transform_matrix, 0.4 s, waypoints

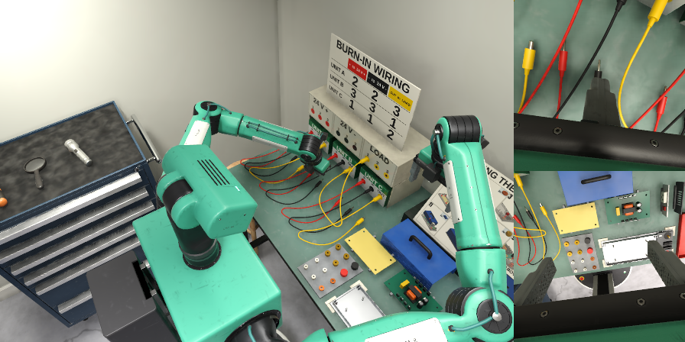R 644 -94 1216, 0 0 -100, 0 -100 0, 110. L 635 346 880, 33 10 -94, 26 -97 -1, 0. Base. Camera 1 -417 2004, 29 60 -75, 86 -50 -7
right matrix: 1.000 0.000 -0.001 0.644 0.000 -1.000 -0.002 -0.094 -0.001 0.002 -1.000 1.216; gripper: 0.110
left matrix: 0.907 0.257 0.332 0.635 0.239 -0.966 0.097 0.346 0.346 -0.009 -0.938 0.880; gripper: 0.000
base: 0.000 0.000 0.000

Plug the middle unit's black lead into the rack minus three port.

right matrix: 1.000 0.000 -0.001 0.644 0.000 -1.000 -0.001 -0.095 -0.001 0.001 -1.000 1.216
left matrix: 0.869 0.308 0.388 0.634 0.282 -0.951 0.124 0.345 0.407 0.001 -0.913 0.827
